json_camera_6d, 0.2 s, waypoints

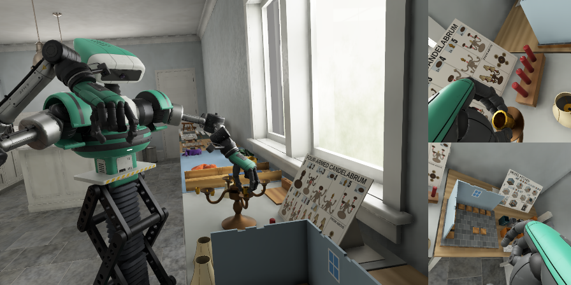R -221 -5 618, 8 98 16, 92 -1 -39, 40, tips 15 9 117, 15 85 118, 6 43 74, -10 40 66, -22 39 59. L 117 173 1026, 8 98 16, -85 -2 53, 22, tips 16 -28 124, 23 -65 125, 6 -65 125, -10 -40 61, -21 -40 55. Base. Camera 538, -8 -98 -16
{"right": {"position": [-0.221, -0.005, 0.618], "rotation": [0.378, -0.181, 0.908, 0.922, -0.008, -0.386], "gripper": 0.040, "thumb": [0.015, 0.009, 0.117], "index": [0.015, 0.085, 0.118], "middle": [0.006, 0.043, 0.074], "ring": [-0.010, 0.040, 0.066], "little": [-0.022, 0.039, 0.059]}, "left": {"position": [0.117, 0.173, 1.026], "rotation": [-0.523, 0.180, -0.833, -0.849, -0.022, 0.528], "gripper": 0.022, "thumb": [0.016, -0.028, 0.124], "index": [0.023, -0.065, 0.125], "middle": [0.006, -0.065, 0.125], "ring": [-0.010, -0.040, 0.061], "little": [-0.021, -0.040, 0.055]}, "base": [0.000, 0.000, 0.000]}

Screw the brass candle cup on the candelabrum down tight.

{"right": {"position": [-0.221, -0.005, 0.618], "rotation": [0.378, -0.180, 0.908, 0.922, -0.008, -0.386], "gripper": 0.041, "thumb": [0.015, 0.009, 0.117], "index": [0.015, 0.084, 0.118], "middle": [0.006, 0.044, 0.073], "ring": [-0.010, 0.040, 0.066], "little": [-0.021, 0.039, 0.059]}, "left": {"position": [0.117, 0.173, 1.026], "rotation": [-0.838, 0.148, -0.526, -0.541, -0.095, 0.836], "gripper": 0.006, "thumb": [0.016, -0.041, 0.121], "index": [0.022, -0.058, 0.123], "middle": [0.006, -0.059, 0.123], "ring": [-0.010, -0.041, 0.058], "little": [-0.021, -0.040, 0.053]}, "base": [0.000, 0.000, 0.000]}
